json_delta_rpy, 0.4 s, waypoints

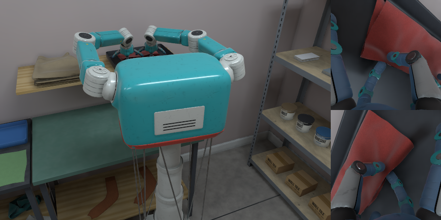R 698 -57 1189, 60 -8 -80, -79 11 -61, 7, tips 0 -11 122, 87 0 116, 0 9 121, -88 0 115. L 675 90 1193, 60 -9 -79, 79 -11 61, 7, tips 0 12 122, 87 0 116, 0 -9 121, -89 0 115. Base. Camera -931 257 1858, 81 -20 -55, -24 -97 0

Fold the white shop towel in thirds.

{"right": {"position": {"x": -17.6, "y": -2.0, "z": 6.0}, "grip": 0.23, "thumb": {"thumb_x": 0.0, "thumb_y": -11.4, "thumb_z": 1.5}, "index": {"index_x": 8.7, "index_y": 0.0, "index_z": -6.3}, "middle": {"middle_x": 0.0, "middle_y": 13.9, "middle_z": 2.7}, "ring": {"ring_x": -7.3, "ring_y": 0.0, "ring_z": -5.8}}, "left": {"position": {"x": -16.9, "y": -6.9, "z": 7.1}, "grip": 0.24, "thumb": {"thumb_x": 0.0, "thumb_y": 10.0, "thumb_z": 1.6}, "index": {"index_x": 9.2, "index_y": 0.0, "index_z": -7.5}, "middle": {"middle_x": 0.0, "middle_y": -14.2, "middle_z": 2.7}, "ring": {"ring_x": -6.4, "ring_y": 0.0, "ring_z": -5.4}}}
